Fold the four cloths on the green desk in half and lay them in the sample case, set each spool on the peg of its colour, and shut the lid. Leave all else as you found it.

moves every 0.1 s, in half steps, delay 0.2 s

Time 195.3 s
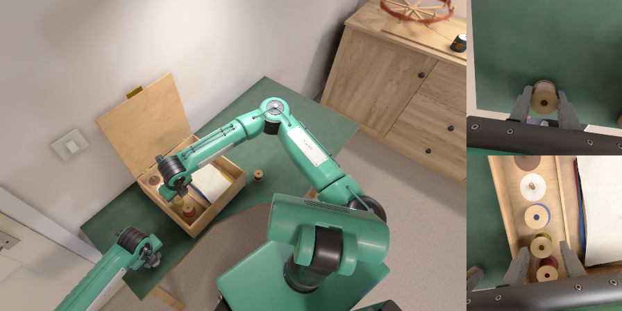C555 R443721364487598512565500576047e532661404 L422747312500600501567499574036e380681230

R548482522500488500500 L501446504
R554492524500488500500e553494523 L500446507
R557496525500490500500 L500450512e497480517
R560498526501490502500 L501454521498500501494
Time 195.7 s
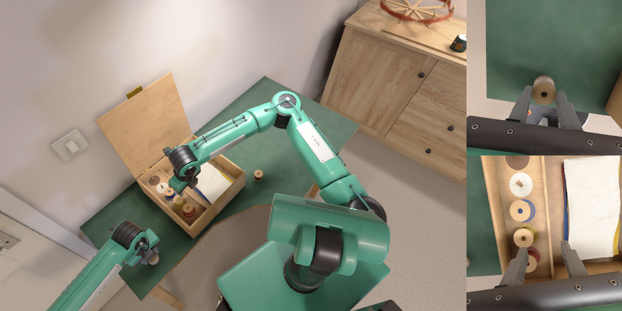C555 R453716369486598511559500581050e543659409 L421736313500600501567499574032e379678230

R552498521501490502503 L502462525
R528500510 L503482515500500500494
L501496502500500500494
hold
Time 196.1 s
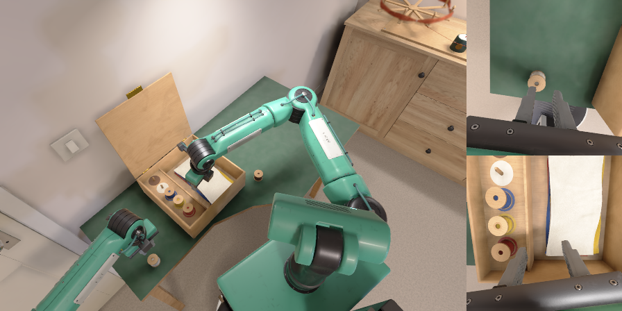C555 R463716374484598510553500585053e553659413 L421729317500600500567500574025e379675235

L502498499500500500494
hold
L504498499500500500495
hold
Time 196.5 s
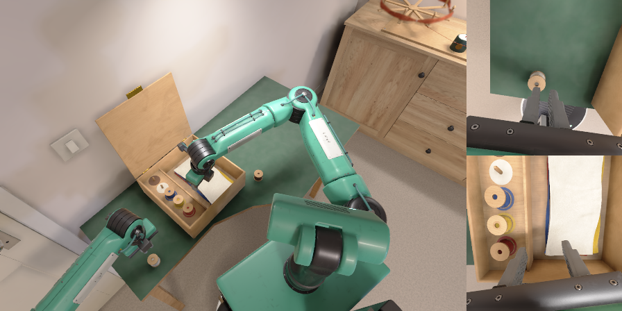C555 R463717374484598510553500584053e553659413 L421729317500600500567500574014e379675235

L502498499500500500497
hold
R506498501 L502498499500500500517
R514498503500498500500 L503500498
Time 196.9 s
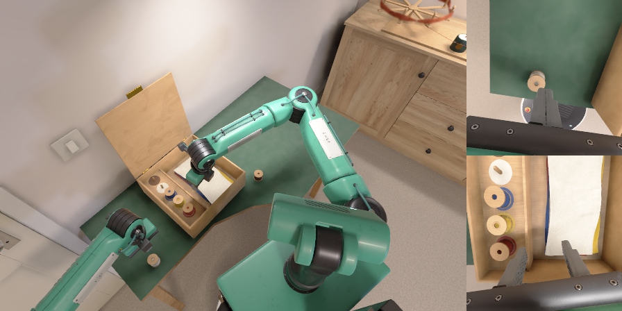C555 R463717374484598510554500584053e553659413 L421729317501600500567500574000e379675235

R526498507500496500500 L504500495501500502520
R540498514501494502500 L503502493
R552498521501492502500 L503506493500500500510
R557500522500490500500 L505508492
